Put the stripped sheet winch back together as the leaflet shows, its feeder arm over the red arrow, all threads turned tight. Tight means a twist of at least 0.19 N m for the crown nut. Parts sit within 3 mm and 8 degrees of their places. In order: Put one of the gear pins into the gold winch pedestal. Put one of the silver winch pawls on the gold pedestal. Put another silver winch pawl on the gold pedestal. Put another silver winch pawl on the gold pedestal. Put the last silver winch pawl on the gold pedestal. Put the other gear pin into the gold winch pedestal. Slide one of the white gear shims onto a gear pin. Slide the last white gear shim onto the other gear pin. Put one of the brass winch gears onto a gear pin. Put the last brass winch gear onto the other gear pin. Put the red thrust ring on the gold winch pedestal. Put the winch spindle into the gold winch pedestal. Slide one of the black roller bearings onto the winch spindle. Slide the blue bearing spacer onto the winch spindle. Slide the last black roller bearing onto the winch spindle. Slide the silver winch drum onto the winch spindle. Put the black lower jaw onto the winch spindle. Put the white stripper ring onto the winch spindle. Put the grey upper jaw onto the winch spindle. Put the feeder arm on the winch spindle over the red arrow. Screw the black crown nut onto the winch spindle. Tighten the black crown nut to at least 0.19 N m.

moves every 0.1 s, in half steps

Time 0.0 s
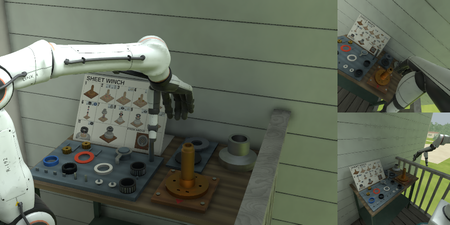C525 R498647547499600500535501594136t521485675i530648677m506649678r482650673l460647646e411577450

hold
B504500501
B516500502
R501500502 B531500503
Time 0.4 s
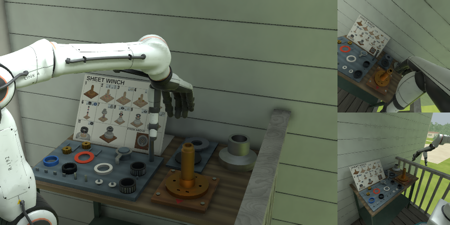C525 R499646550500600500535500594136t521484675i530648677m506649678r482650673l460647646e411577452

B544500505
B552500506
B558499507
B558499507
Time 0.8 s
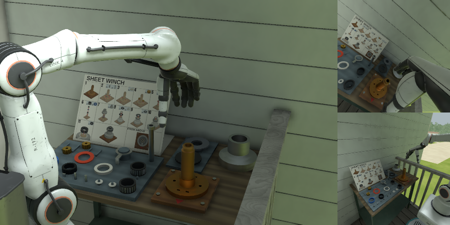C525 R505647574500600500533500594136t521484675i530648677m506649678r482650673l460647646e419577472

B552500506
B543500505
B530500503
B516500502
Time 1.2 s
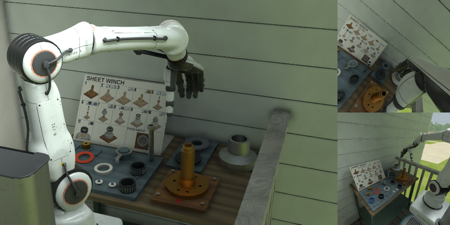C525 R510647591499600499532501595136t521484675i530648677m506649678r482650673l460647646e425577490

hold
hold
hold
hold
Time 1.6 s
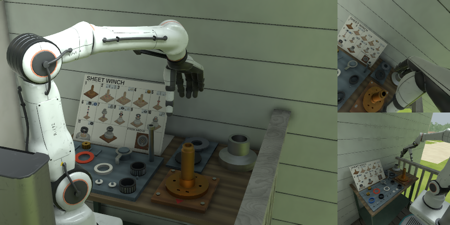C525 R509647591500600500532501595136t521484675i530648677m506649678r482650673l460647646e426577491

hold
hold
hold
E496512
E489535
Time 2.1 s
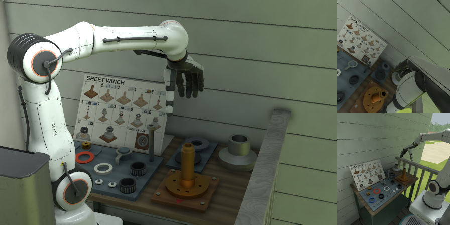C525 R509647591500600500532501595136t521484675i530648677m506649678r482650673l460647646e426577491

E482558
E480565
E485550
hold
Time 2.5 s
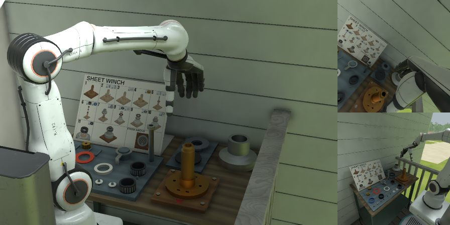C525 R509647591500600500532501595136t521484675i530648677m506649678r482650673l460647646e426577491

hold
hold
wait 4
Ri499500500m500495500r500499500
Ri496500500m500466495r500478502l501493503
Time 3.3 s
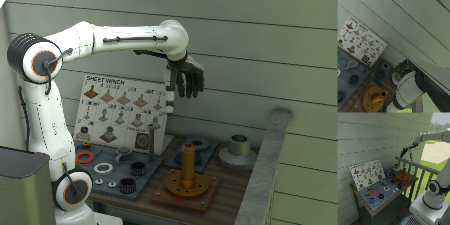C525 R509647591500600500532501595136t521484675i530649677m506648678r482649673l460647646e426577491

Ri494500500m501428470r501439488l503462509
Ri493500499m502429443r503414448l509420487
Rm503458441r503438426l509420447
Rm502486466r502475446l505456436
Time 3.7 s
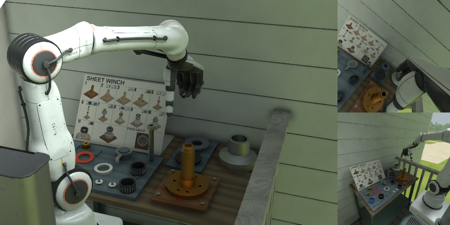C525 R509647591500600500532501595100t521484675i522644678m508566622r485558621l468562629e425577491

Rl501492461
Rm500498493r501500497l501501488
Rt500501500i500503499r500502493l501501493
R496498500500498500500t500503501r500500497l501500497
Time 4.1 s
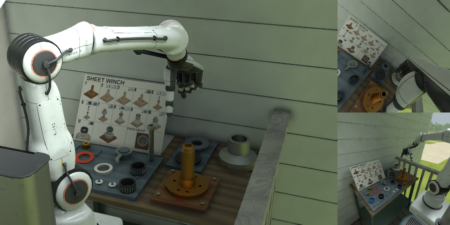C525 R509647591500600500532501595097t522485675i521643678m509562606r486556598l470554588e426577491

R491494500498496501500t500505501i499500500r500501496l500501497
R486496502498494501500t500507502i500498501m500500499r500501497l500501498
R482502504499492503500t500503501i500501500m501500500r500501498l500501498
R479510503499490503500t499503501i500498501
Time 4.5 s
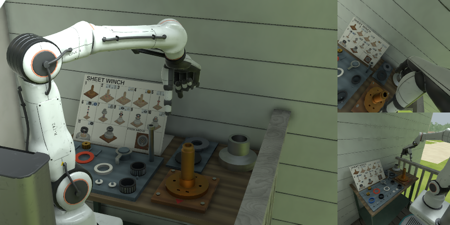C525 R507646591499600499528501596090t522491677i521642678m509562605r486557594l470556585e426577491

R478512504499488503500t500511502i500489503m500500497r500500497l501500498
R476514505499488503500t500501500i500498500m499500500r500499500l501500500
R475518503497488504500t500499499i500499499r500500501l500500501
R473520504497488504500t500497498m500500502
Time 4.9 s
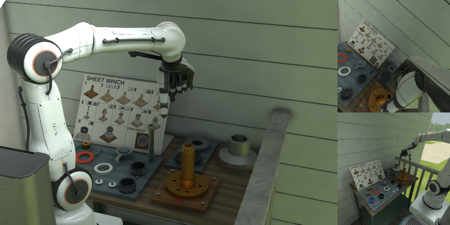C525 R501650592498600497519503598084t521494678i521637679m508562605r486557594l470556584e426577491

R474520506499488503500t500502499i500498499
R471522505499486503500i500497500
R471524505499486503500t500504500i500496500
R469526505499486503500t500505500i500495500
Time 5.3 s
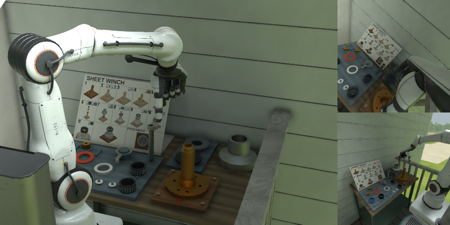C525 R496654593497600496510505599080t521496677i521635678m509562606r486557594l469556585e426577491

R469524505499486503500t500506500
R470526503499486503500i500496500
R470526503500486504500t500504500i500496500
R469526504500486504500t500504500i500496500
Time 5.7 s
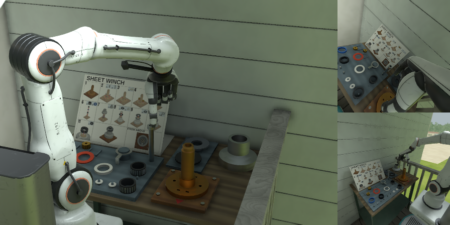C525 R488660594495600494498506600070t522504677i521628678m509562606r486557594l469556585e427577491

R469526504500486504500t500505500i500496500
R468528506500484504500i500496500
R469528505499486503500t500505500i500496500
R469528504499486503500i500496500
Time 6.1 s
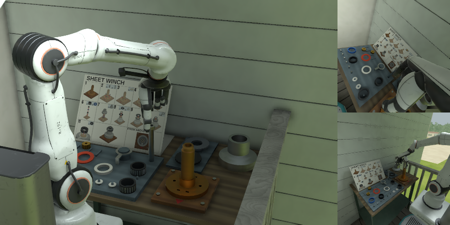C525 R482666595494600493487506599063t522508677i521623678m509562606r486557594l469556585e429577492

R467526504502486504500t500505500i500496500
R469526504502486504500t500504500i500496500
R469528504500486504500t500505500i500495500
R469528504500486504500i500495500
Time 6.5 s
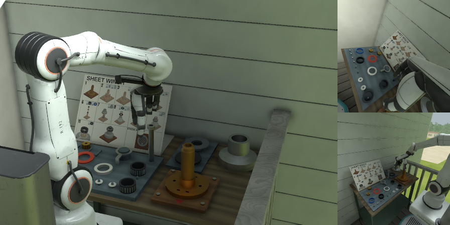C525 R474673596493599492475506597054t522514677i522617678m509562606r486557594l469556585e430576493

R469528504502486504500t500505500i500495500
R466528503502484504500i500495500
R469528504502486504500t500505500i500495500
R469528504502486504500t500509500i500495500
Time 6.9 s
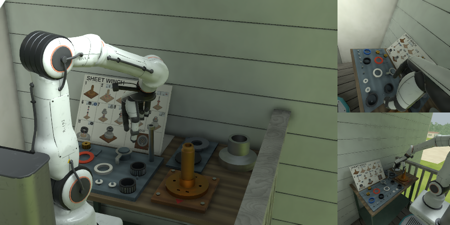C525 R467679597491599492465505593045t522520677i522611678m509562606r486557594l469556585e432576496

R468528502502486504500t500505500i500495500
R469526504504486503500t500504500i500495500
R469526504504486503500t500504500i500495500
R468528502502486504500t500504500i500495500
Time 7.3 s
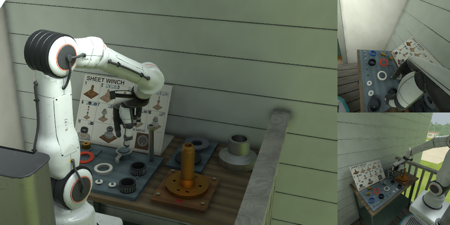C525 R461684598491599492456503590037t522526677i522605678m509562606r486557594l469556585e434576498

R470528501502488504500t500505500i500494500
R470526503504488503500t500505500i500494500
R469526504504488503500t500505500i500494500
R468528502504488503500t500505500i500494500
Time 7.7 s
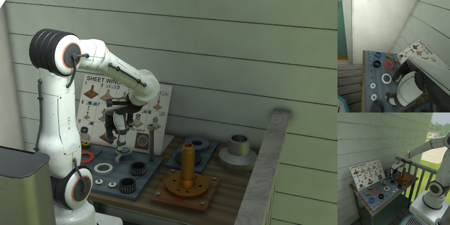C525 R453691599490599493446501584026t522533677i522598678m509562605r486557594l469556585e436576501

R468526502504488503500t500505500i499494500
R470526503504488503500t499505500i499495500
R470526503503488501500t500505500i500495500
R470528501504488503500t500505500i500495500
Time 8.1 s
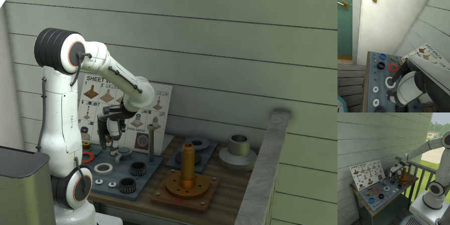C525 R446697599489599493438499579017t521539677i522591679m509562605r486557594l469556585e438577505

R470528501504488503500t500505500i500495500
R471526500504488503500t500505500i500496500
R471526500503490501500t500505500
R463536502505488502500t500504499i501495499m500500499r500500499l501500499
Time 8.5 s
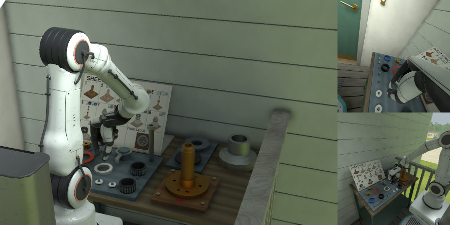C525 R440703600489599494432497573008t522545677i522586679m509562606r486557594l469556585e439577509

R453548504505482502500t500503500i500499500m499500500l501500500
R457554502505484502500m500500501
R467552500505488502500m500500501
R484532499
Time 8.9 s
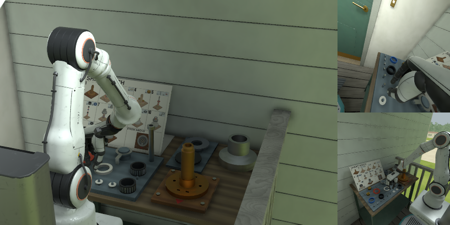C525 R431715600489599496424494564004t522548677i522585679m509562606r486557594l470556585e442579518

R495510498
R499498498
hold
hold
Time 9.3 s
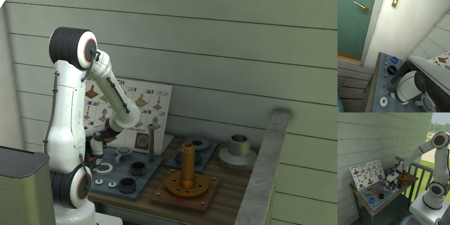C525 R430716601488599497424493564004t522548677i522585679m509562606r486557594l470556585e442580519

R502498499500498500500
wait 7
R499498498
hold
hold
hold
hold
hold
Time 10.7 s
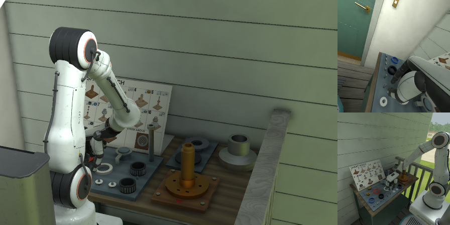C525 R430716601488599496423493563004t522548677i522585679m509562606r486557594l470556585e442580520

R494512496
R484524494
R481532493498500501500
R484532494
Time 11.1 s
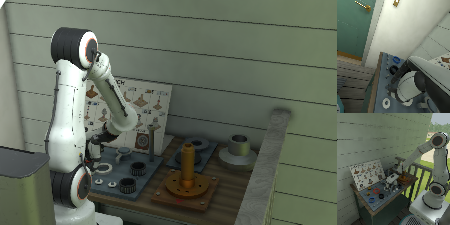C525 R427720600488599495423494563004t522548677i522585679m509562606r486557594l470556585e442580522

R488534497
R492530497t500504500i501496500
R496518497t500506500i501493500
Rt500506500i501493500
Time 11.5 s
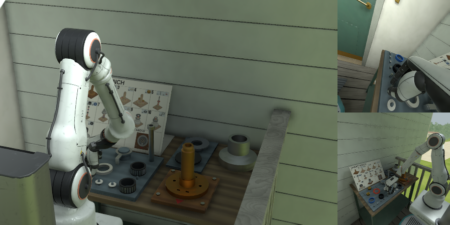C525 R425727599488599495423494563000t522551677i523581679m509562606r486557594l470556585e443582527

Rt500506500i501493500
Rt500504498i501495498m500500499
Rt500507497i501491496m500500496r500501497l500500497
Rt501511496i502489495m500499495r500500496l501500496
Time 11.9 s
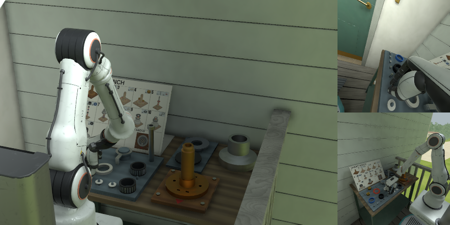C525 R425727599488599496423493564000t522552677i523579679m509562604r486557593l470556584e443582527

Ri501490496m500500495r500500496
Rm500500495r500500496l501501496
Rm500500496r500500496
Rm500500496r500501496l500501497
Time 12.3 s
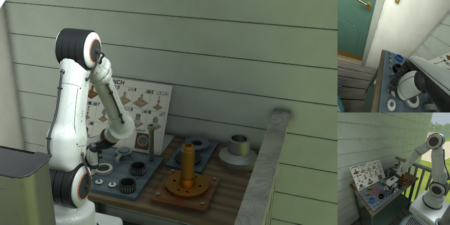C525 R425727599488599496423493564000t522553677i523579678m509562598r486557587l470557578e443582527

Rm500500496r500501496l500501497
Rm500500496r500501496l500501497
R499496498m500500496r499501496l500501497
R499480498m500500496r499501497l500501497
